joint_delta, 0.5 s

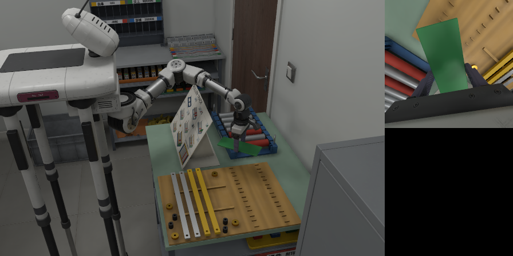R joints -44 108 100 99 -108 -78 -13, 757 -44 154, -1 -1 -100, -63 -78 1, 74. Torso joints 673. Base. Camera 293 -1411 1169, 15 83 -54, 98 -18 -2

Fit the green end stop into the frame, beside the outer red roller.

R493476536313489480474490 B500500500
